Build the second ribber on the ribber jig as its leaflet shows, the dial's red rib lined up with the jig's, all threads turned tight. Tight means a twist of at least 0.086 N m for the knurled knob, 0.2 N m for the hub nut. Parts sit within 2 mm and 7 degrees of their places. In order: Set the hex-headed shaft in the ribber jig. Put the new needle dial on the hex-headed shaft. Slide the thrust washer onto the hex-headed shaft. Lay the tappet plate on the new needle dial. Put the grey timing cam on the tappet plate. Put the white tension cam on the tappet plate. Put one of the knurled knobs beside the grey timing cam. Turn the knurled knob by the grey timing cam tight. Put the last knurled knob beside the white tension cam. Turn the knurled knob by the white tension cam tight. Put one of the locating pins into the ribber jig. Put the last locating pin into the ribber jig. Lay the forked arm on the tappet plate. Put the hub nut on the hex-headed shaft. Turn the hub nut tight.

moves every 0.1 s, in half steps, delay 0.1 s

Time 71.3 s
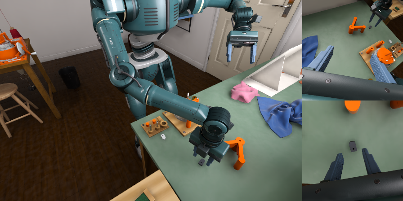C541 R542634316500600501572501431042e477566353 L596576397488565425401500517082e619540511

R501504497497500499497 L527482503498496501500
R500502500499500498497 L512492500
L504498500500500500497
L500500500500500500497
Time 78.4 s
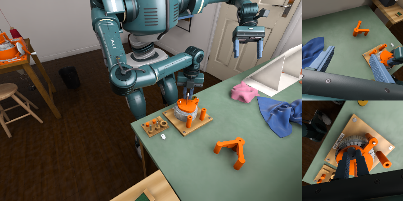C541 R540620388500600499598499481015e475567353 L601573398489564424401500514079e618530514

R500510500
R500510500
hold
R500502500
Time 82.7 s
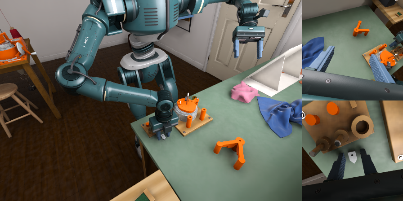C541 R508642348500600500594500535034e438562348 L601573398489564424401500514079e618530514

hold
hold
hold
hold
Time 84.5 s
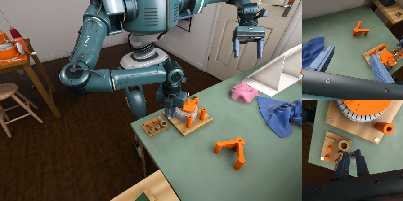C541 R517620361500600500588500452015e443562347 L601573398489564424401500514079e618530514

R526486541500574500500
R526484541500574500500
R526484541500576500500
R525484539500576500500
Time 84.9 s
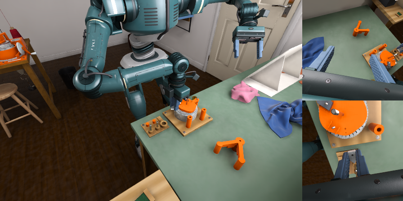C541 R522617370501600500549499413015e450568349 L601573398489564424401500514079e618530514

R525488539500574500500
R524498537500570500500e539514512
R523510535501564502500e535506508
R518512527500550500500e526508508
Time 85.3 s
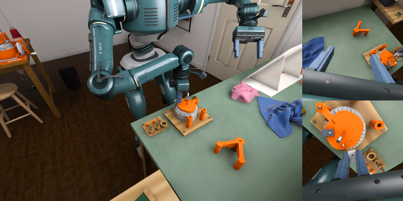C541 R528615378501600499497499400015e458572353 L601573398489564424401500514079e618530514

R510510517500534500500
R503508510500518500500
hold
R500500500
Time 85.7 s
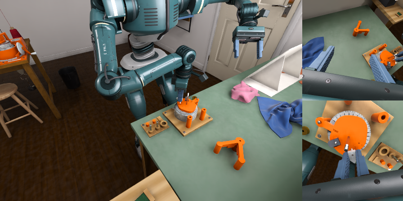C541 R530617383500600499469499405015e462574354 L601573398489564424401500514079e618531514

hold
R502500499
R502504499
R504508500500498500500
R501508502
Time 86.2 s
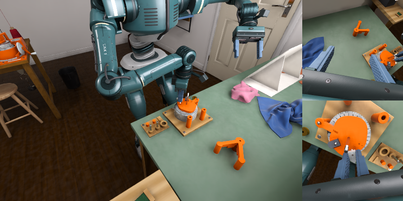C541 R531617382500600499470499405015e462575354 L601573398489564424401500514079e618530514

R498506501
R497506502
R497506502
R498508501
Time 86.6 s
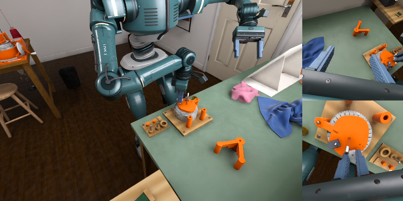C541 R531619383500600499470499405015e462575355 L601573398489564424401500514079e618530514

R502508499
R502508499
R500508500
R500508500
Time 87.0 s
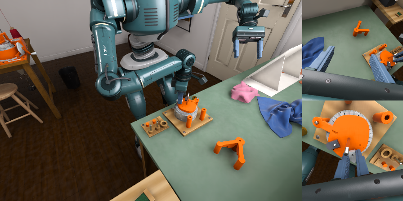C541 R531620383500600499470499405015e462575355 L601573398489564424401500514079e618530514

R500508500
R500508500
R502508499
hold
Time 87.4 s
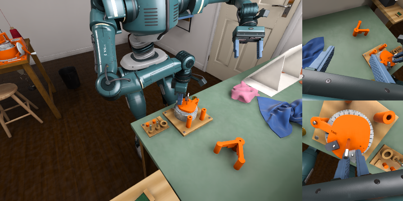C541 R530622383500600499470499405015e462576355 L601573398489564424401500514079e618530514

hold
hold
R500500500500500500512
R500496500
R500478500
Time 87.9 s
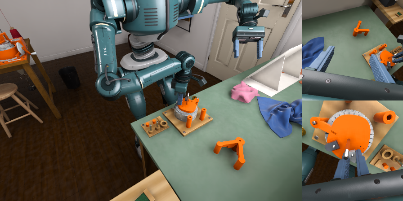C541 R530622383500600499470499404020e462576356 L601573398489564424401500514079e618531514

R499454498
R500434500e517462477
R496430498500496500500e518438462
R477460488500474500500e489438460
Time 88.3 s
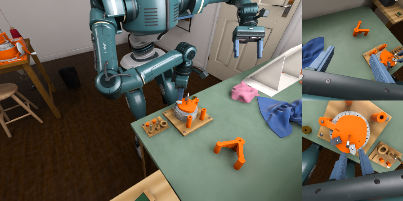C541 R530611383501600499471499404027e463572353 L601573398489564424401500514079e618530514

R454500476501452502500
R440532468503434501500
R433554464502424499500
R428564463500422500500
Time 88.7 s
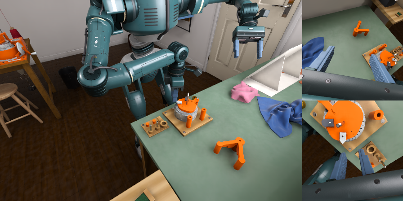C541 R520613377500600500509499400027e455563346 L601573398489564424401500514079e618531514

R428564463500420500500
R433560464502424499500
R437560467502430499500
R451550475500446500500
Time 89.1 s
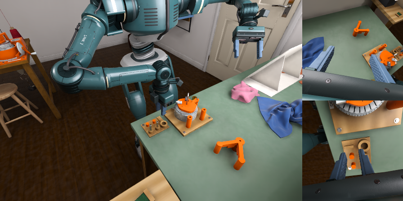C541 R505627369500600500562500421027e436559347 L601573398489564424401500514079e618531514

R470536485500464500500
R486520492500482500500
hold
hold
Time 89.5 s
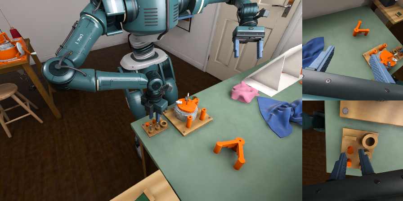C541 R499633366500600500578500438027e430558348 L601573398489564424401500514079e618531514

hold
R499514505500502500497
R496528509498504501497
R497530506
R499524503
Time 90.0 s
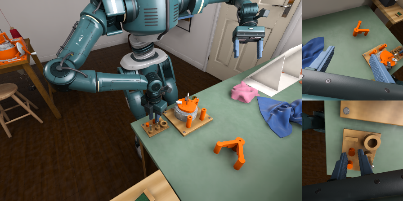C541 R499636367500600500577500437024e430560349 L601573398489564424401500514079e618531514

R501514502
hold
R500500500
R499500498500500500476
hold
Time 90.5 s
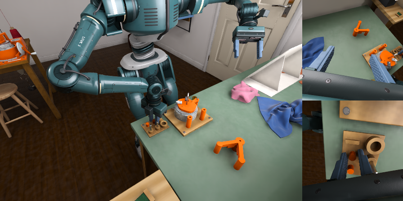C541 R499640368499600500577500436024e431561349 L601573398489564424401500514079e618531514

R500500500
hold
hold
hold
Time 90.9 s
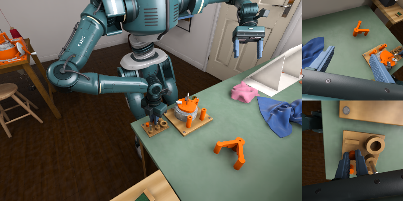C541 R499640368499600500577500436013e430561349 L601573398489564424401500514079e618531514

R505482504500496500500
R514462508500488500500
R532444516500472500500
R549434525500456500500e556478477
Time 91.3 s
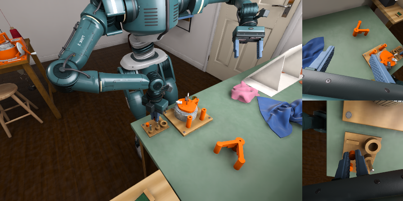C541 R501634369500600499581500441013e431560349 L601573398489564424401500514079e618531514

R562424531500446500500
R566422534500444500500
R564422535500444500500
R564422535500444500500
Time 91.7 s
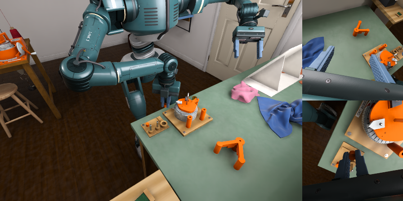C541 R514618376500600499598500478013e446555344 L601573398489564424401500514079e618530514

R566424534498444501500
R568430535498442501500
R573458539500436500500
R571496540500438500500
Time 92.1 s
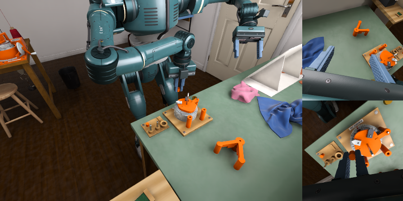C541 R529602384499600498598501522013e465548342 L601573398489564424401500514079e618530514

R551540528500456500500
R530570515501476497500
R514568508501488497500
R506546503
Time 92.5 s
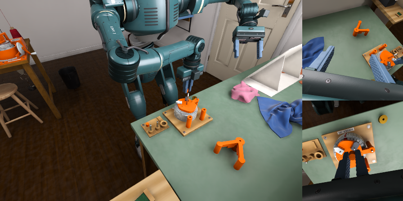C541 R539612389500600498587501549013e479550346 L601573398489564424401500514079e618530514

R501524502500498500500
R500508500
hold
hold
hold
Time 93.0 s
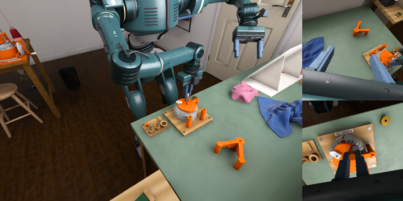C541 R540616389500600498586501551013e479553347 L601573398489564424401500514079e618530514

R501504497
R504508495502500499500
R504508495
R501506495
R501506495
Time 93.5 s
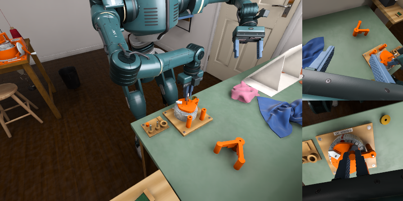C541 R540617388500600499586500551013e479554347 L601573398489564424401500514079e618530514

R502506496
R501506497
R500506500
R500506500
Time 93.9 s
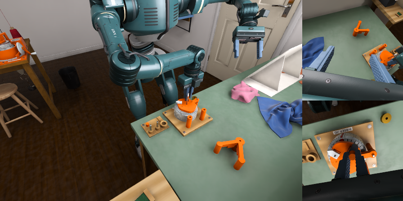C541 R540619388500600499586501551013e479554347 L601573398489564424401500514079e618530514

R501504502
R500502500
hold
hold
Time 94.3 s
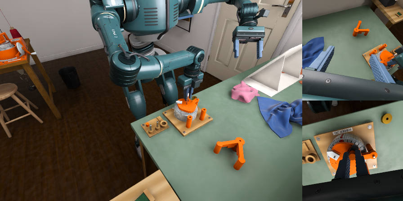C541 R540619388500600499586501551013e479554348 L601573398489564424401500514079e618530514

R500498500500544500500
R500498500500590500500
R502500499500606500500
R502500499500608500500
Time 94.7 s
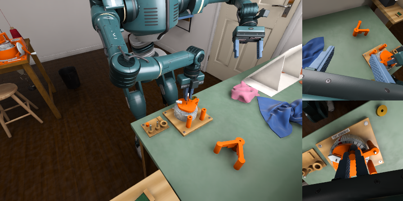C541 R540619388500600499598500521013e478557348 L601573398489564424401500514079e618530514

R502500499500610500500
R503500501499608498500
R503500501499608498500
R504498500499608498500
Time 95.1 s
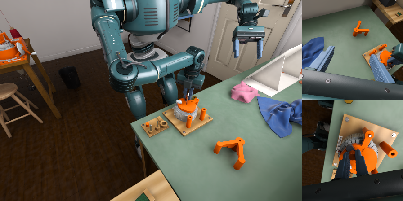C541 R540619388499600499587500451013e476563351 L601573398489564424401500514079e618530514

R504498500499610498500
R504498500499608498500e491538521
R506498499499610498500
R506500499499608498500
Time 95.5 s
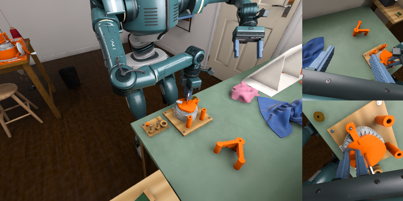C541 R540619388499600499514499401013e474570354 L601573398489564424401500514079e618530514

R506500499499608498500
R505500497498608497500e496514509
R505500497498610497500e500496496
R505500497499610498500e501498497
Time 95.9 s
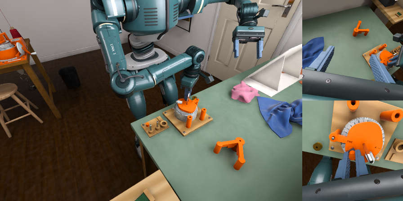C541 R540620388499600499438499421013e473576358 L601573398489564424401500514079e618530514

R505500497499608498500e501500502
R503500498499610498500e500500500
R503500498499608498500e498504504
R503500498499600498500
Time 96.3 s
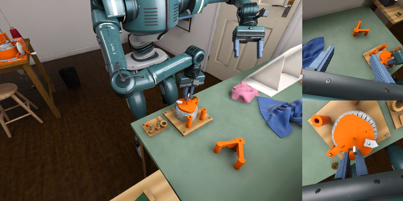C541 R540619388499600499400499492013e473576358 L601573398489564424401500514079e618530514

R502500496499562498500
R502500496499522498500
hold
hold
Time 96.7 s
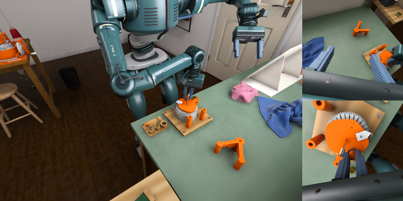C541 R540619388499600499408500539013e473578360 L601573398489564424401500514079e618530514

R500500500500500500500
hold
hold
hold
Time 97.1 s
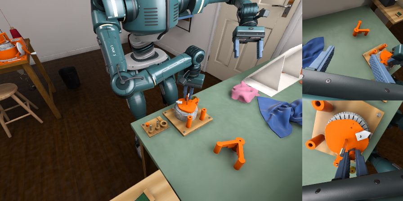C541 R540619388499600499408499540013e473578360 L601573398489564424401500514079e618530514

R500500500500498500510
R500500500500500500508
hold
hold
R500500500500496500500
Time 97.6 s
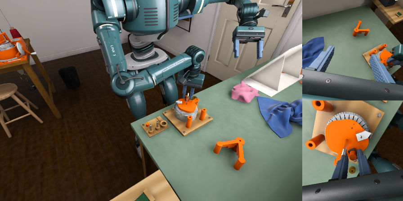C541 R540619388499600499408499539021e473578360 L601573398489564424401500514079e618530514

R502500499499460498500
R503500498499416498500
R501500497500392500500
R499500498500386500500
